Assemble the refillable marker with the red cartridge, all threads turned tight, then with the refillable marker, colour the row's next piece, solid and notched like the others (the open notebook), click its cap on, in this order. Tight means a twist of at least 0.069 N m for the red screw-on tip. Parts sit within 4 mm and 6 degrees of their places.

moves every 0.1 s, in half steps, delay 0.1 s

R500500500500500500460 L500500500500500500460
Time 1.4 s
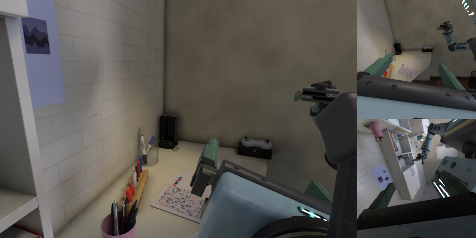C516 R614533420440508420580501440110e678599454 L522534305521507598593531478110e546596234

R498490496494496500460 L502502510500502498460
R496472490482492501460 L501502524502508496460
R491448486466486500460 L504502548504514492460
R487426483450478500460 L511500571507522486460
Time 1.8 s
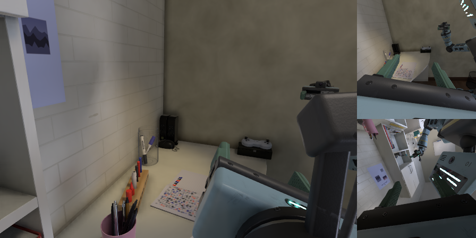C516 R614531419442503418582497442077e676599454 L522534308524506597592530476079e545596234

R480406491436474495465 L522494591511526482466e470498543
R476394505424472491500 L531486607515528481500e461506568
R465394522417474482500 L543480614517530481500e460516586
R454402540417476476500 L551474614517528479500e464520596
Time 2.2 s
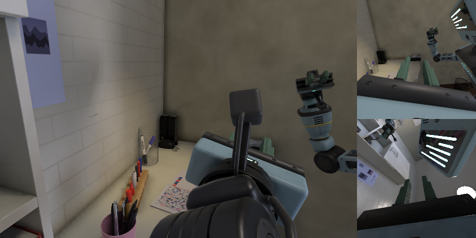C516 R609509417458461418590469469028e664600450 L528532329544494590589520458030e539595243

R444418554419480472500 L557470611517524477500
R429436563421484466500 L561466609517520477500
R417456570422486460500 L563466607515516475500
R407474576424488457500 L567466605513514473500
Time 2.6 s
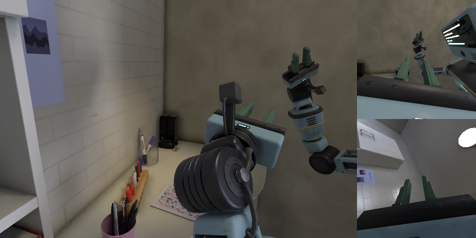C516 R595493429456430444581442508028e656599447 L541526353556476579583512445030e533599264

R399496574426492455500 L566472603511510472500
R397516572430494453500 L564480599507504472500
R401534564436496451500 L560488593503500472500
R414546554444498453500 L550496582501498476500
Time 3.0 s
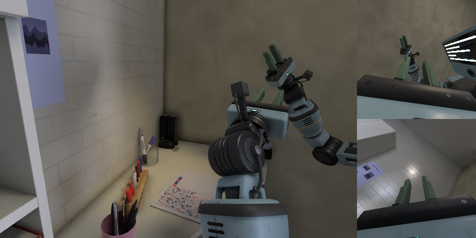C516 R574493444434428479558433547028e661591453 L556520375555460574580499440030e532602283

R424556551450500456500 L545502574499496478500
R432560543458502460500e537414518 L537508568497494480500
R449560532466504464500e526430509 L530512555495492484500
R457558522471504467500 L524516549493492488500e484462499
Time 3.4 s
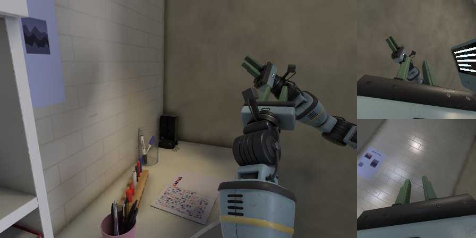C516 R558504453415447500538439569028e672572459 L565521390546453576580486442030e532600291

R461554518473502469500 L524516545492492490500e478442491
R465552516475502471500 L526516543492492490500
R473548511479502475500 L518518535494492492500
R482542507483502479500 L509522526494492494500
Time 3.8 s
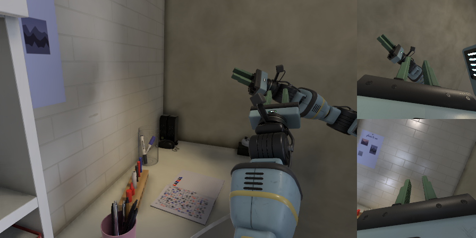C516 R551516457406467511528447580028e675560460 L571525400538454580582477448030e527586290

R484540503483502479500 L507524526492492494500
R484540503483502479500 L509522528490492494500
R484540503485502479500 L511522529490492496500
R484542505485502479500 L511522529492492496500
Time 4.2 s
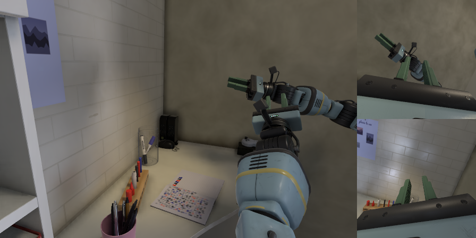C516 R547524458403483515521454586028e675553459 L573529405531457585584470454030e525568288

R484560501479502473500 L514538537488486495500
R486588497472504459500e497432480 L518562549480478493500
R490604494466506450500e491420472 L518580557476474495500
R502606492466508446500 L512592551472470499500
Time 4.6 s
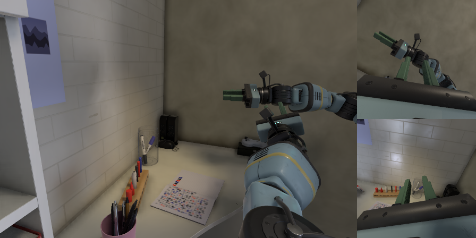C516 R544540458402510518514465593028e675543456 L577540414519466592587463468030e527558294

R513610489468510445500e485464481 L502602542470466501500
R527608483469510443500e478504497 L495612532468462505500
R541616474467510438500e478524505 L485626521464456510500
R558608467469510435500e478516501 L474632505459450518500
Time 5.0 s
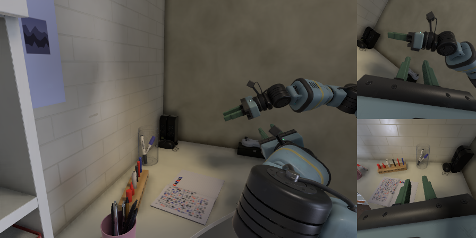C516 R548563455416552518511483598028e671535452 L577562422495487599593462500030e531550307

R572596461473510433500e478502495 L461634486459446524500
R574576463477508439500e482492491 L453616472461448526500
R569558469482506447500 L454594464467454525500
R557538478486506459500 L462566464475464521500
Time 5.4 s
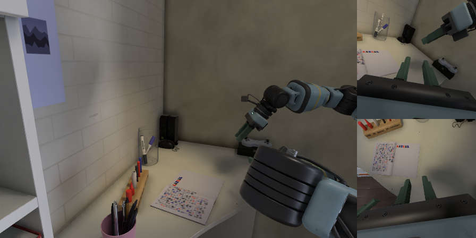C516 R563582448449586509513497599028e668536452 L568588419458510590589486543030e538549321

R539522486491504472500 L471540473483476515500e517500525
R522512491495502484500 L483522483490486510500e509500514
R510504496 L494508494496494504500e504504506
Le500504502
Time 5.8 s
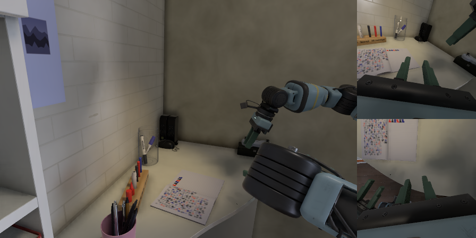C516 R570586445466594505515500599028e666536451 L563596414444514581582500557030e541550327

hold
hold
hold
hold
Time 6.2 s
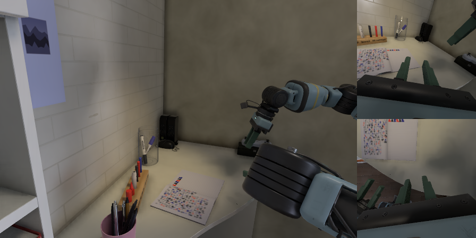C516 R570586445466594505515500599028e666535451 L563597414443514581582500557030e541550327

hold
B504497504
B510493512
B518487522
B526482530
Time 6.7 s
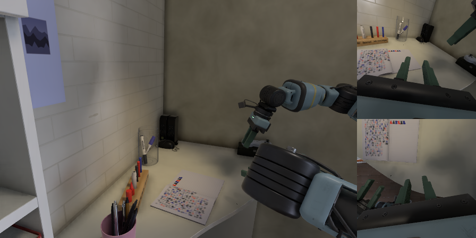C516 R567586445466594504512500599028e663535453 L560596414442514580581500559030e540550327

B533478537
B538474544
B543471550
B547469554
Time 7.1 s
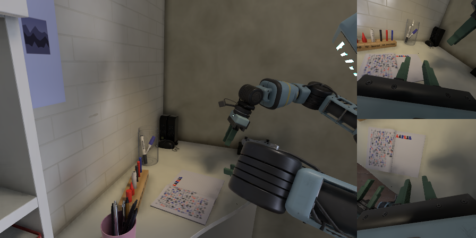C516 R547586450466594500501500600028e644535467 L544596418433514573573500568030e535550329

B550467558
R498502500 B552466560
B553466560
B552466559
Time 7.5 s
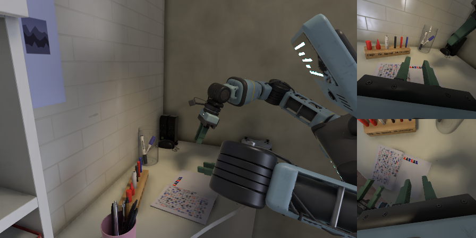C516 R517586452466594494483500599028e610535486 L519596420421514560560500580030e527550331

B550467557
B547469554
B542472549
B537475544
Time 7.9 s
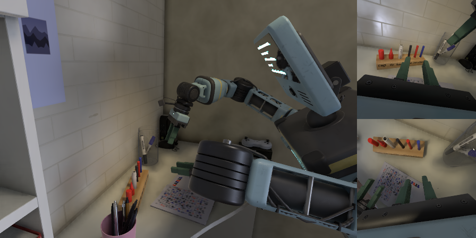C516 R488586449468594488467501594028e574535498 L496597418412514546546500589030e518550331

B531479537
B525483529
B517488520
B510493512
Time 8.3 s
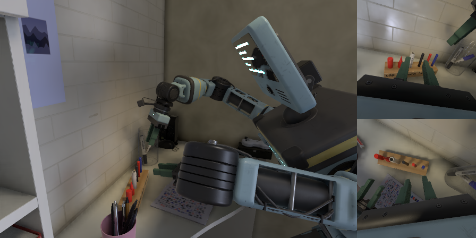C516 R470586445469594485458501591028e548535502 L481597415408514537537500593030e512550330

hold
hold
hold
hold
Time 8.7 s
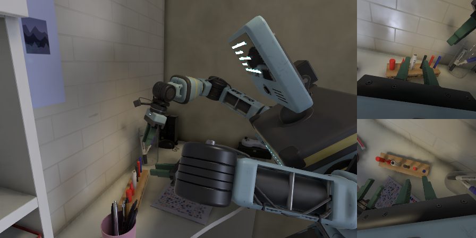C516 R469586443469594485456500590028e544535503 L480596414407514535536500593030e511550330

hold
hold
hold
R492516494 L498508502500500502500
R483536487 L494520502502500506500
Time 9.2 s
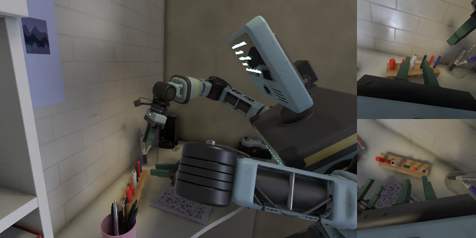C516 R468586444469594485456500590028e544535503 L480596414407514535536500593030e511550330

R473554481502498498500 L488532503502498510500
R469562477 L486536503503498512500
R477558481 L486538505503498512500
R486548489e487516487 L488536503501498512500
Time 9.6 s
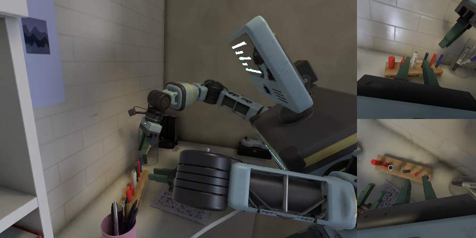C516 R463596440470594485456500590028e538540498 L478602415407508535535501594030e510556333

R494538496 L492528504502500510500
R498530500 L494520502502500506500
R500518500 L496510500
R500508500 L498504500500500502500
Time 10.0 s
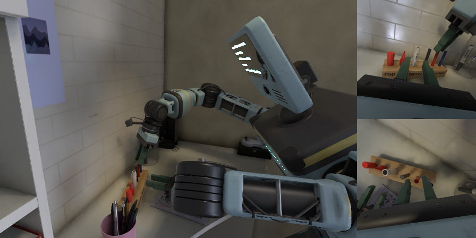C516 R462605439470594485456500590028e536544497 L476608415406500534534502594030e509563336

L500500500
hold
R500500500500500500480
hold
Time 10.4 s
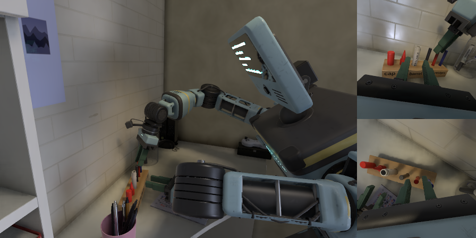C516 R461606439470594485456500590028e536544497 L476609415406499534534502594030e509563336

hold
hold
R500496500
R500478500500500500497
R500456500
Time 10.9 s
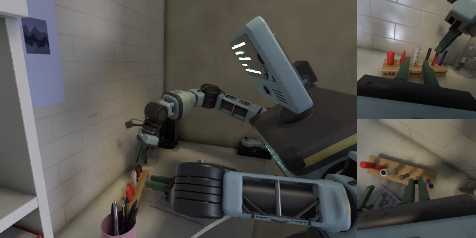C516 R462606439470594485456500590010e536544497 L476609415406500534534502594030e509563336

R500434500
R500418498e508462490
R500408494e509456484
R501408486e505458476
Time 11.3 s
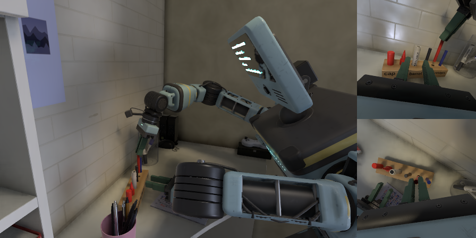C516 R461593438470594485456500590010e538539496 L476609415406500534534502594030e509563336

R500436460
R499468434
R498490420
R499500424
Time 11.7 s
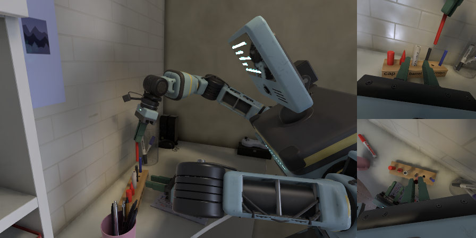C516 R461579430470594485456500590010e536533489 L476609415406500534534502594030e509563336

R500512448e488496463
R499518474
R500512494
R500506500
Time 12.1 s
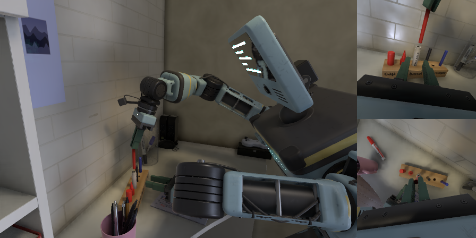C516 R461580419470594486456500590010e533532481 L476609415406499534534502594030e509563336

hold
hold
R500502500500500502500
R498502500
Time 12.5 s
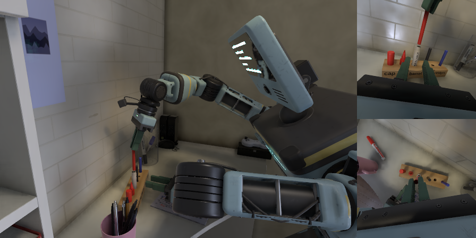C516 R461581419470594485456500590010e533532481 L476609415406500534534502594030e509563336

hold
hold
R500504500
R500508500
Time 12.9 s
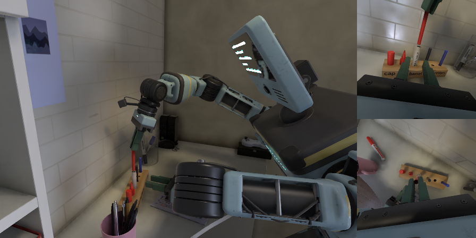C516 R461581419469594485456499590010e533532481 L476609415406500534534502594030e509563336

R500510502
R500510502
R500512500
R500514500
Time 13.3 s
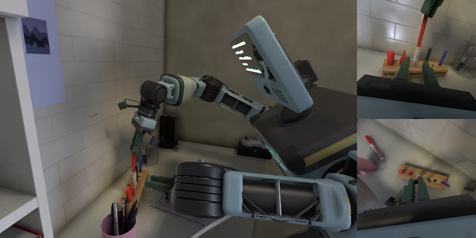C516 R461583419469594485456499590010e533533481 L476609415406500534534502594030e509563336

R500512500
hold
R500510500
hold
R500512500
R500530502
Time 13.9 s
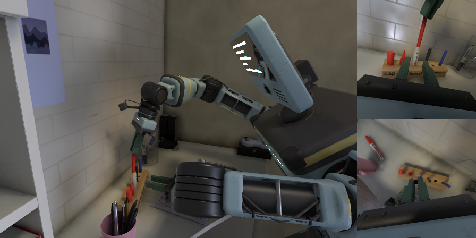C516 R461584419468594485456499590010e533534482 L476609415406500534534502594030e509563336

R500552502
R500572502
R498576502e490526502
R500568502
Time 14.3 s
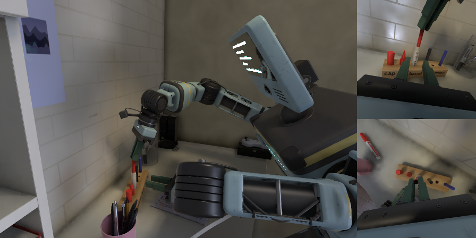C516 R461593419468594485456499590010e532537483 L476609415406500534534502594030e509563336

R500554500
R500536502
hold
hold
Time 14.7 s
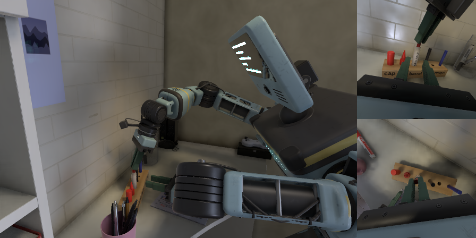C516 R461600419468594485456499590010e531540483 L476609415406500534534502594030e509563336

hold
R500512500502500498510
hold
hold
hold
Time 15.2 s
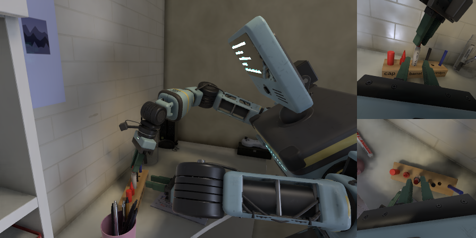C516 R461602419469594486456499590020e530541483 L476609415406500534534502594030e509563336

R500492500
R500482500
R500474500
R500472500
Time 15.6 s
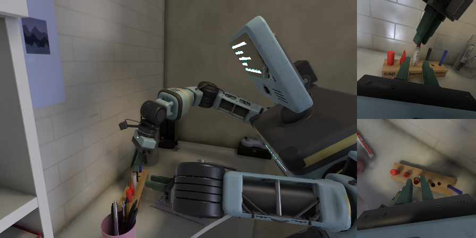C516 R461600419469594486456499590020e531540483 L476609415406500534534502594030e509563336

R500480500
hold
hold
hold
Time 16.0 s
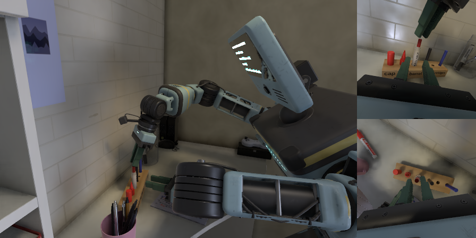C516 R461596419469594486456499590020e531539483 L476609415406500534534502594030e509563336

R500500500500500500480
hold
hold
hold
R500506500
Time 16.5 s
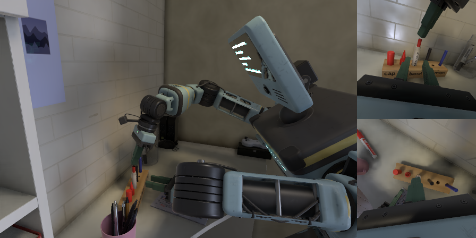C516 R461596419469594486456499590000e531539483 L476609415406500534534502594030e509563336

R500516500
R500524502
R500526502e498508502
R500534502e498510502
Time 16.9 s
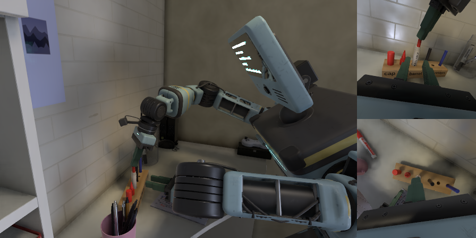C516 R461598419469594486456499590000e531540483 L476609415406499534534502594030e509563336

R500538500e496512500
R500538500e496512500
R500536500
R500532502
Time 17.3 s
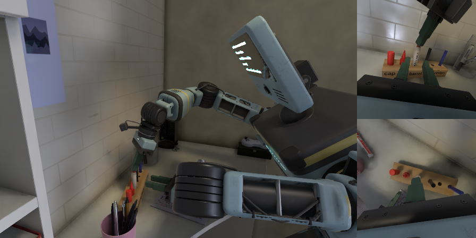C516 R461602419468594485456499590000e530541483 L476609415406500534534502594030e509563336

hold
R500522502
R500502502
R500484500502494496500
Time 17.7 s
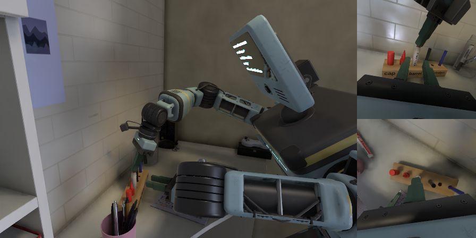C516 R461602419468593485456499590000e531541483 L476609415406499534534502594030e509563336

R498468494506484498500
R500470490514466499500
R501490484524440495500e490500464
R499508480528422491500e482510449
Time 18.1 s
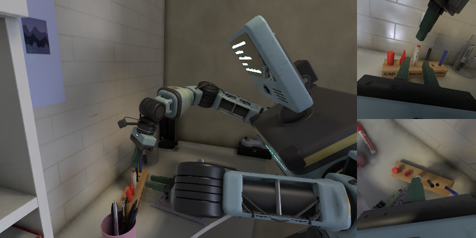C516 R461598418470594486448497586000e530540481 L476609415406500534534502594030e509563336

R499514480529416489500e482518447
R501514480527414489500e482522445
R501514480523412489500e482526443
R499512480519414487500e487524439
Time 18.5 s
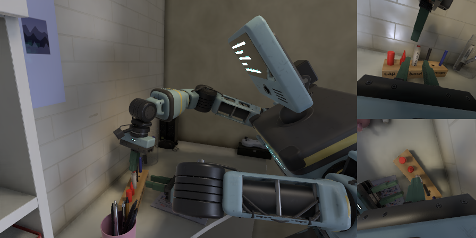C516 R461600414485599493407489535000e526543470 L476609415406500534534502594030e509563336

R499512482515418487500e489522439
R501510484511430488500e490520446
R500508490508448490500e494516454
R500506494504468494500
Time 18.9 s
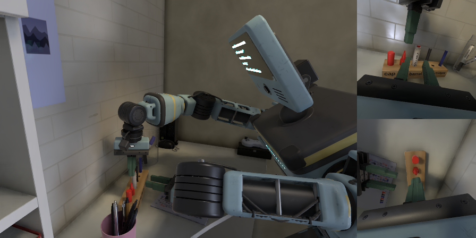C516 R461602410498600499403497477000e523548458 L476609415406499534534502594030e509563336

R500500498502486498500
hold
hold
hold
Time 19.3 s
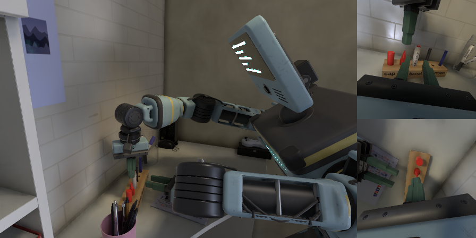C516 R461603409501600501407501463000e523550454 L476609415406500534534502594030e509563336

R498514498500500500534
R498526498
R498538498
R498542500498502502500
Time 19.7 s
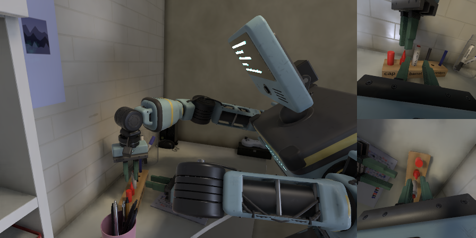C516 R460606409501600501407501463026e523551454 L476609415406500534534502594030e509563336

R500546500
R500546500500500500500
R500540500
R500532500
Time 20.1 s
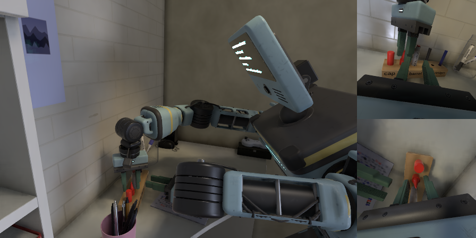C516 R460616409500600500407500463034e522556455 L476609415406500534534502594030e509563336

R500518500e500504500
Re500496498
hold
hold
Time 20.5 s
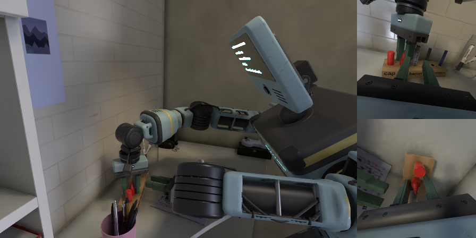C516 R460619409500600500407500463034e522558455 L476609415406500534534502594030e509563336

hold
hold
R500500500500500500466
hold
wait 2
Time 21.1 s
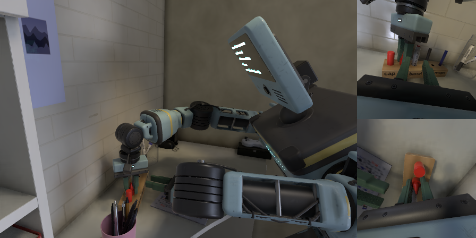C516 R460619409500600500407500463020e522558455 L476609415406500534534502594030e509563336

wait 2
R500492500
R500478500
R500458500
R500438500
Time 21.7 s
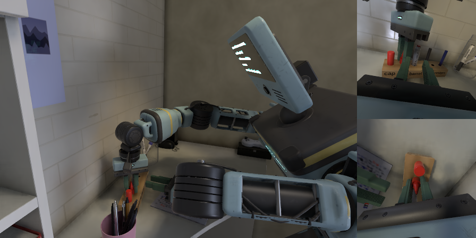C516 R460617409500600500407500463019e522557455 L476609415406500534534502594030e509563336

R500428502500500502500
R500426506498500504500
R499446520496500510500e510460540
R500474536491500520500
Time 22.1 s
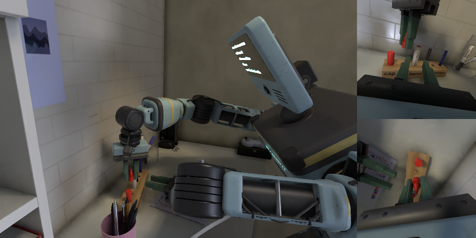C516 R460603409499600500407499463019e523550456 L476609415406500534534502594030e509563336

R504496544487500523500
R504504542487500521500
R503502528491500516500
R501500512496500508500
